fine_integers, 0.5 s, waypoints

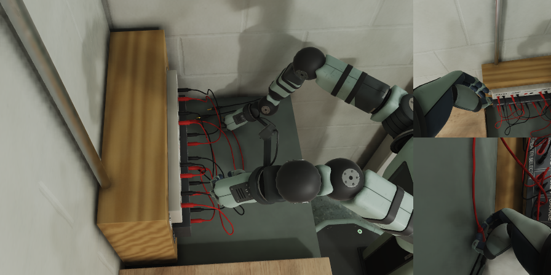R 525 -454 1, 32 -46 -83, 87 49 6, 2, tips 14 28 89, 15 48 91, 6 36 57, -8 34 52. L 585 26 587, 4 -61 -79, -92 -33 20, 9, tips 13 -29 105, 18 -50 105, 3 -50 105, -10 -51 102. Base. Camera 639 380 1363, -2 -50 -87, -100 6 -1
52488,-45419,61,13190,22231,-3272,153,1381,2822,8943,1527,4833,9093,558,3637,5749,-821,3378,5177,58518,2599,58701,21520,-14038,5295,853,1277,-2875,10455,1767,-4997,10511,350,-4978,10516,-1047,-5064,10228,0,0,0

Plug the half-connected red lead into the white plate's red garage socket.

47423,-45026,6245,13370,23533,-2775,0,1528,3476,8743,1650,4102,8822,559,3688,5316,-819,3377,4854,58481,2575,58746,21521,-14027,5277,888,1281,-2843,10463,1760,-5064,10555,351,-4997,10525,-1050,-5116,10232,0,-1,0
